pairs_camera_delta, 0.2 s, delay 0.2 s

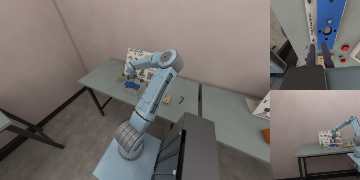R -21 -52 838, -1 68 73, 30 -70 65, 17. Camera 684, 0 -68 -73

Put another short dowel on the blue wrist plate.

position x=+48 y=+78 z=-39 rotation rx=-0.8 ry=+5.4 rz=+5.8 grip=+7
